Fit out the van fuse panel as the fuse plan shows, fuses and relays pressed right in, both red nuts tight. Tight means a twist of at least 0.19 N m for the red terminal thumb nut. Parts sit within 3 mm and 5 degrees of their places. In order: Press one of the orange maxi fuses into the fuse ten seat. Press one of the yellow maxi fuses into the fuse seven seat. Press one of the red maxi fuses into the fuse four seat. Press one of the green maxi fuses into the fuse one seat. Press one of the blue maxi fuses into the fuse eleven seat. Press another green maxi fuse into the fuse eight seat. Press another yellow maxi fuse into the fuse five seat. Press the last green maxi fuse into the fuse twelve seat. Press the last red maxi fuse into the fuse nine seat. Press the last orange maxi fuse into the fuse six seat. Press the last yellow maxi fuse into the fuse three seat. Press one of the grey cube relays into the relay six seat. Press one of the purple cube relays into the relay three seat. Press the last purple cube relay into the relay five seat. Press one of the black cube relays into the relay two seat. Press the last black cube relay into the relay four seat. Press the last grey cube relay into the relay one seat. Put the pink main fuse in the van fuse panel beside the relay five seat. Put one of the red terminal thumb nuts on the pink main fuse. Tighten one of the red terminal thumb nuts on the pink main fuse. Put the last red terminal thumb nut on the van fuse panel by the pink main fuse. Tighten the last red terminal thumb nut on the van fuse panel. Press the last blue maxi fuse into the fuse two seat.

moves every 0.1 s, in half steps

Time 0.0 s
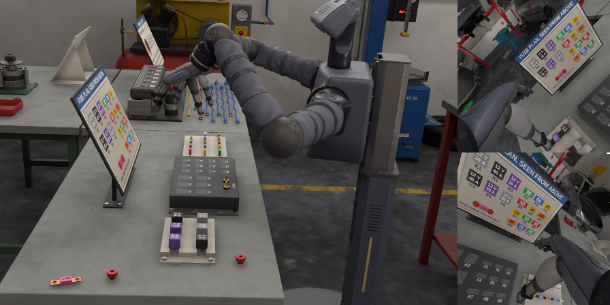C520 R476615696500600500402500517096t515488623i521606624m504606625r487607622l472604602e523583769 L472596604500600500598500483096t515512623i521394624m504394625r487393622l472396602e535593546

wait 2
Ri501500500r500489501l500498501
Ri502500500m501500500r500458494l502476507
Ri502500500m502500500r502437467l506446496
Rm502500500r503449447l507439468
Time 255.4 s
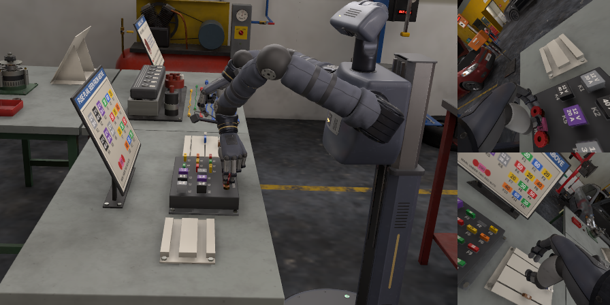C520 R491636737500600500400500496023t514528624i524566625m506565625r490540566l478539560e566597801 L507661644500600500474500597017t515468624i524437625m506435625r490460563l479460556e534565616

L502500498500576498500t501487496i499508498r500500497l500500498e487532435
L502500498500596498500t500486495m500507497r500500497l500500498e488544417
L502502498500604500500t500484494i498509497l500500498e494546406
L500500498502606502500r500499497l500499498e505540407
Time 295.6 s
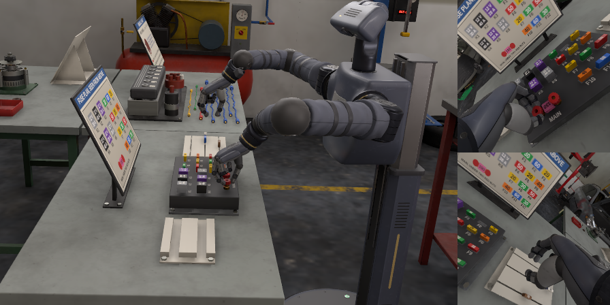C520 R491636736500600500400500496023t514528624i524566625m506565625r490540566l478539560e566597801 L507662643500600500600500496014t520469624i525438625m504443625r490457556l478458551e541586566

L500498504500446500500t500502500i499498500m500498500e469502547
L500500504500418500500t500503500i499497500m500497500
L498500504500402500500t496495499i499503499m502501499r500502510l501503509e454516583
L500500502500410500500t497482496i499510498m501508497r500502508l501503507
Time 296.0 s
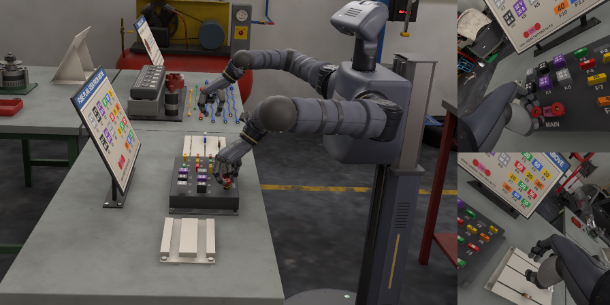C520 R491636737500600500400500496023t514528624i524566625m506565625r490540566l478539560e566597801 L507662644500600501592500540020t520472624i524435625m504439625r490457556l478458551e534588579

L502500500498428500500t499472490i498515495m501514494r500501504l500501503
L502500500498458500500t503469488i498514495m499517492r500500497l500500498
Lt504473490i498511496
L502500498500506498500t505477492i498509497m499515493r500500497l501499498
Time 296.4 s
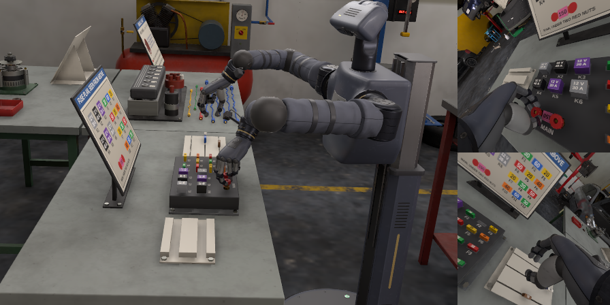C520 R491636737500600500400500496023t514528624i524566625m506565625r490540566l478539560e566597801 L507662644499600500567500574015t515469624i524440625m505438625r490459560l479461555e530591586

L502500496500518498500t506475490i498510496m501516493r500499497l501499498
L502500498500528500500t506471488i497512496m501517492l501499498e508488483
L502500498500536500500t505470487i497513495m500517492r500499498l500499498
L500500500500538500500r500499498
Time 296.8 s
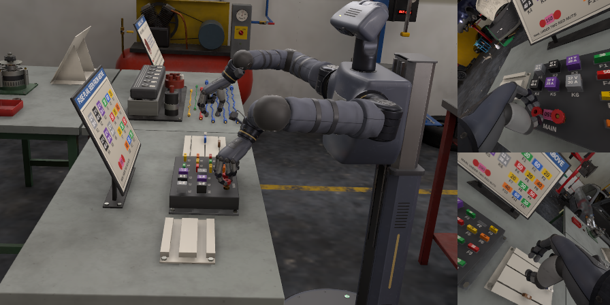C520 R491636737500600500400500496023t514528624i524566625m506565625r490540566l478539560e566597801 L507662644500600500580500560015t520469624i524439625m506439625r490459558l479459553e532589582

L500500500500538500500t501477492i498511496m499513494l500499498
L500500500500538500500t499479493i499510497m499512495r499499499
L500500500500538500500r499499499l500499499e517490468
L500500500500538500500m500511495
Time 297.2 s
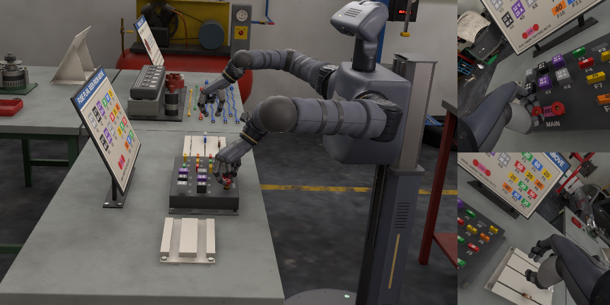C520 R491636736500600500400500496023t514528624i524566625m506565625r490540566l478539560e566597801 L507662643500600500594500534014t522469624i524438625m505441625r490457556l478458551e535588576

L500500502502538500500
L500500502502540500500t495478492i498512496e521492470
L500500502500538500500t494476490i498513495m500511494
L500500504500532500500t493473489i497515494m500511494
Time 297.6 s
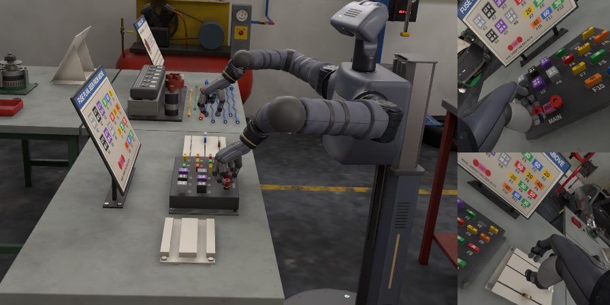C520 R491636736500600500400500496023t514528624i524566625m506565625r490540566l478539560e566597801 L507662643500600500600500510012t526467624i524438625m505443625r490457556l478458551e539586569

L500498504500526500500t492473488i497516494m501511494
L500498502502516502500t491474489
Lt490474489
L501498506t488474489i498517494
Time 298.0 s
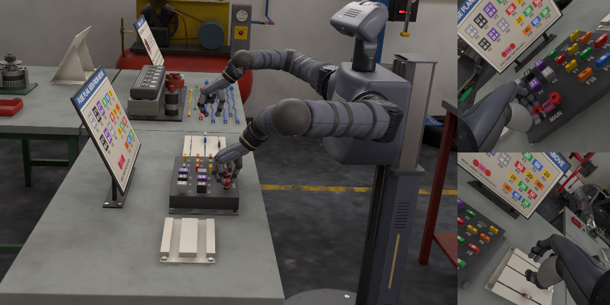C520 R491636736500600500400500496023t514528624i524566625m506565625r490540566l478539560e566597801 L507662643500600500600500494011t528466623i523437625m506444624r490457556l478458551e542587565

hold
R500500504i500499500 Lt495480493i499513496m500508496
R498504516 L501496506t496493498i500504499m500503499
R493510533 Lt500501500i500499500m500499500
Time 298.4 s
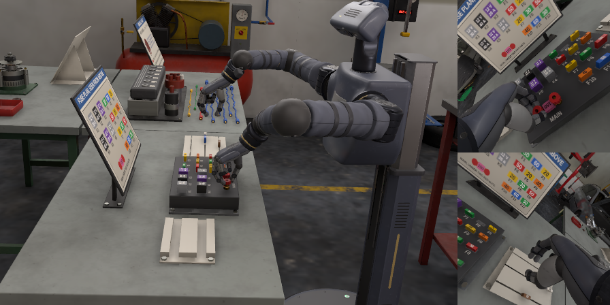C520 R491637738500600500400500496023t514528624i524565625m506565625r490540566l478539560e567597802 L507662643500600500600500494011t529467623i523437626m505444624r490457556l478458551e542587565

R488518560 L501496506t499502500i499498500m500497500
R482522582500498500500 L501492506t499503500i499497500m500496500
R479526595 L501480506t499504500i500496500m500495500
R480530597 L500466504t493510501i500491500m501486500r500502504l501502503
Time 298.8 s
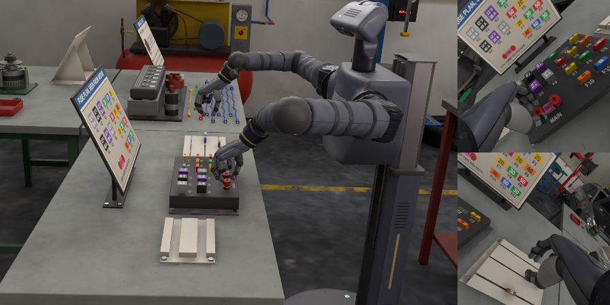C520 R487642756501600500400501495022t514528624i524565625m506565625r490540566l478539560e576599804 L507659644500600500600500494020t528471623i523433626m505438625r490457556l478458551e542586565

R481540590 L501444494t490509501i501494500m501486500r500501504l500501503e516462494
R484552576 L502426480500498498500t490506501m501491501r500502507l500501504e530450479
R489562549 L503426453500496498500t493502500l500501502e548458461
R494564523 L507440429500494500500t496501500m500501500r500500504l501503504
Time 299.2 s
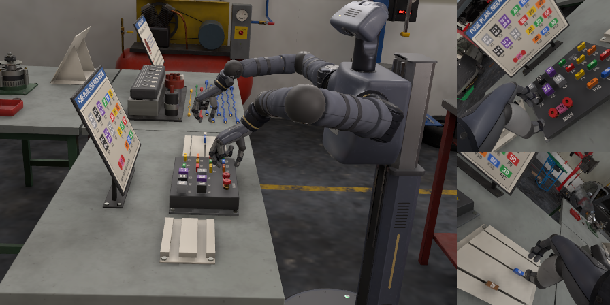C520 R484652770501600500400501495022t514528624i524565625m506565625r490540566l478539560e581600806 L507646639500600500600500495036t518478624i524428626m506427625r490460563l478459555e548577560

R499548506500498502500 L509460411500494500500m500501500r500500502l501502503
R500530500 L508476403500494500500r500500502l501500504
R502518500 L508482401500494500500t499500500r500500502l500500502e588512435
R500512498 L509484407500494498500l500500501
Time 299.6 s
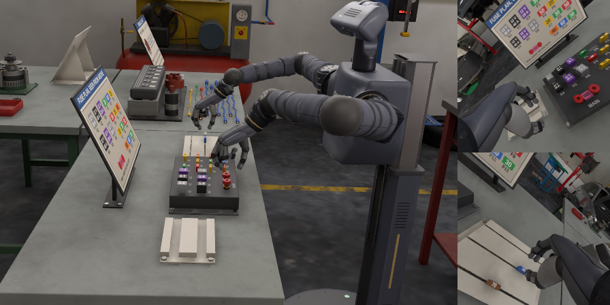C520 R484660770500600500400500494022t514528624i524565625m506565625r490540566l478539560e581601806 L509639616500600501600500501036t516479624i524428626m506428625r490460566l478461559e566578545

L508484419498494498500
L505488433498494500500
L503492451500496500500
L503494472
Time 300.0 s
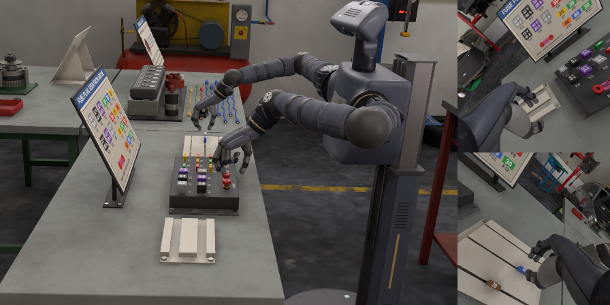C520 R484661770500600500400500494022t514528624i524565625m506565625r490540566l478539560e581601806 L510636603500600501600500504036t515479624i524428626m506428625r490459566l478461559e580582537

L501496488
R500500502
L500500500
hold
R502502500
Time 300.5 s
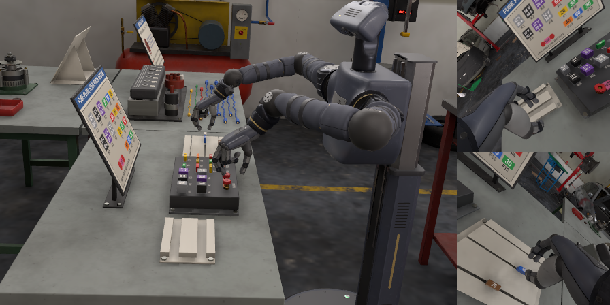C520 R484661771500600500400500494022t514528624i524565625m506565625r490540566l478539560e581601806 L510636602500600500600500504036t515479624i524428626m506428625r490459566l478461559e581583536

R504512502
R506524503
R507538505500502500500
R504546504t501503500i500496500m500497500
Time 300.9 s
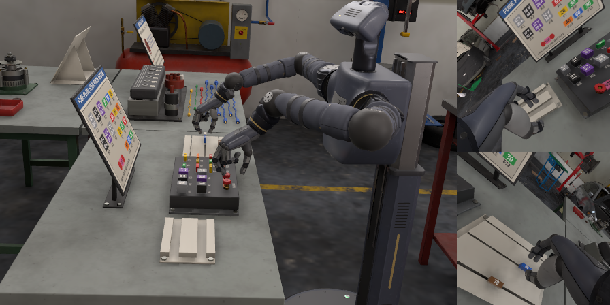C520 R485664771500600500400500495022t514528624i524565625m506565625r490540566l478539560e581601806 L510636602500600500600500504036t515479624i524428626m506428625r490459566l478461559e581583536

R502538500i500498500m500499500
R500524500t501507499i500496499m500497499r500500497l501501498
R500512500t500503501i500495500m500496501r499500500l501500500
Rt500503500r500500501
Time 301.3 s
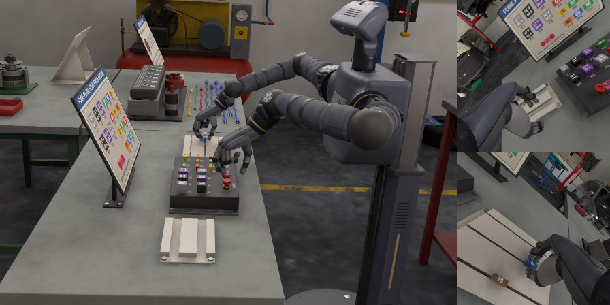C520 R485672771500600500400500495013t515533624i524561625m506562625r490540565l479539559e580601805 L510636602500600500600500504036t515479624i524428626m506428625r490459566l478461559e581583536

Rt500502501i500496501m500496501l500500501
R500500500t500504500i500495500m500494500
Rt500504500i500494500m500494500
R500498500t500501500i500497500m500494500
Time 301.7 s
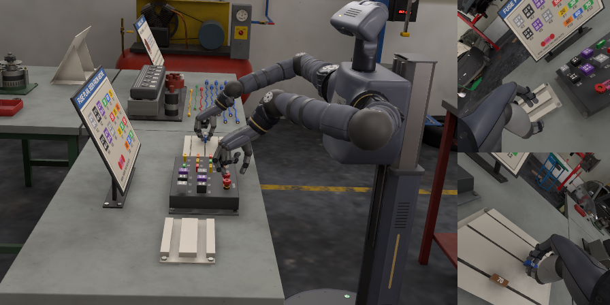C520 R485672771500600500400500495007t515535625i524557626m506557626r490540566l479539560e580601805 L510636602500600500600500504036t515479624i524428626m506428625r490459566l478461559e581583536

R502486500t500505499i499497499m500498499r500500499
R502468498t500510497i499495498m500498498r500500498l500500498
R499440492t501515495i499494497m500496497r500500497
R498422478t501513495m500495497r500500497l501500497
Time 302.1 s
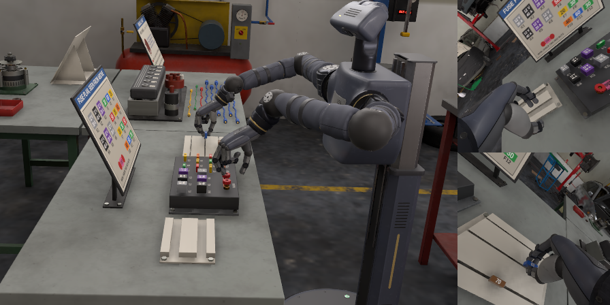C520 R485665771500600500400500495005t515536625i524555626m506556626r490540564l479539558e581601806 L510636602500600500600500504036t515479624i524428626m506428625r490459566l478461559e581583536

R491432449t501513496i498493498m499493497r500500497
R486456421r500500497l501501497
R484478405i498492497r500500497
R484494399e428500479
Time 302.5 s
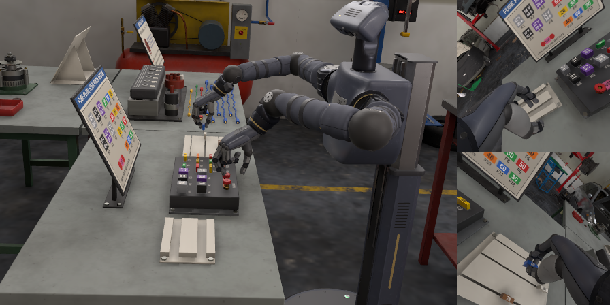C520 R483654756500600500400500495004t515536625i524555626m506556626r491540561l479540555e573601804 L510636602500600500600500504036t515479624i524428626m506428625r490459566l478461559e581583536

R484500397t502513496i499493497r500500497l500500498e421498472
R486498397
R486500397
R484500397r499501498l500501498
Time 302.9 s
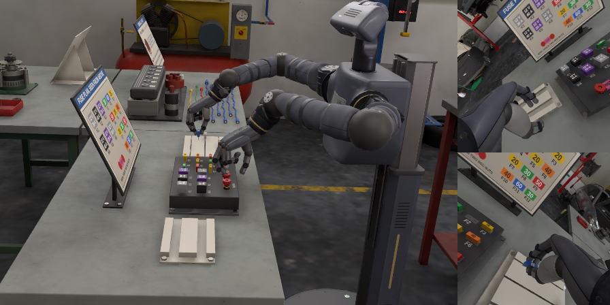C520 R479654733500600500400500495004t515536625i524555626m506556626r491540558l479540553e556601797 L510636602500600500600500504036t515479624i524428626m506428625r490459566l478461559e581583536

R484500397
R486500397
R486500397r500502499l500501499
R486500399
